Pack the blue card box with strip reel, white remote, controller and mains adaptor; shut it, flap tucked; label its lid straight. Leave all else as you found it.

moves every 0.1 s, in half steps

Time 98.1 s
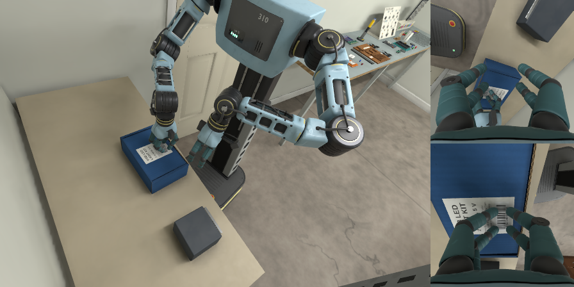C548 R489677391500600500577500564011t519486631i519514632m481515631r481486631e478622467 L521650364482597485459478411050t519533632i519467631m481467631r481533631e605592352

R498484507t500498501i500501500r500499501
R495456512498502501500t500497501
R484432533495510504500t500495500i500506499m500505500r500495500e483500529
R467422563491520508500e472506562
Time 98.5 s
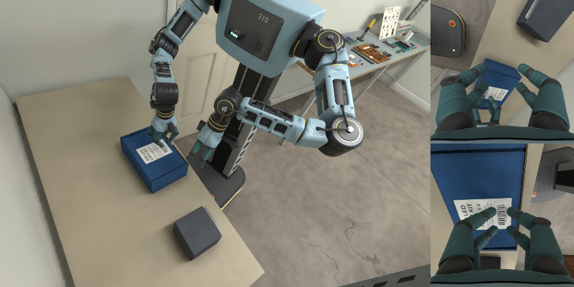C548 R487669394499600498579502561018t519482632i519516631m481516631r481484631e476622469 L521650363482597485459479411050t519533632i519467631m481467631r481533631e605592352

R450424594487530509500t500492500i500510500m500510500r500490500e462508597
R437432616484536512500r500492500e459502621
R432440626482540513500t500491500i500510500m500510500r500490500
R431444627483542514500t500493500i500508500m500508500r500492500
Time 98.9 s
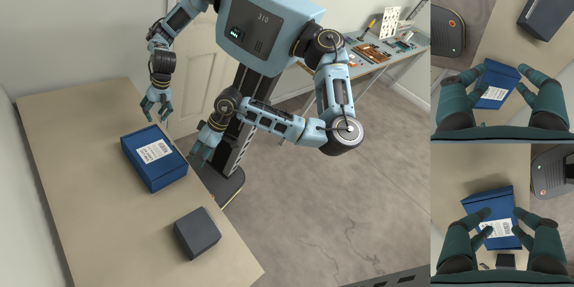C548 R476657414490599488590514541036t519473632i519526631m481526631r481474631e469623490 L521650364482597485459478411050t519533632i519467631m481467631r481533631e605592352

R440452614486536512500t500492500i500508500m500508500r500492500
R453460589491528511500
R469474559494520508500
R485486529i500502500m500502500
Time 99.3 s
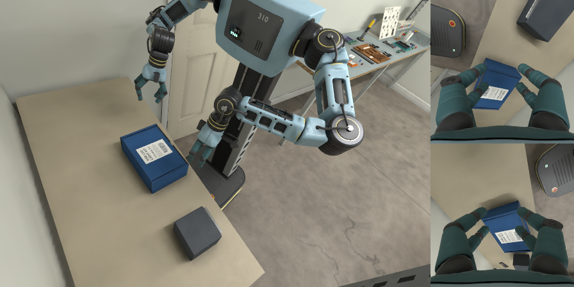C548 R468650428482597484594522524048t519467632i519532631m481532631r481468631e466617509 L521650364482597485459478411050t519533632i519467631m481467631r481533631e605592352

hold
R500498503
hold
hold
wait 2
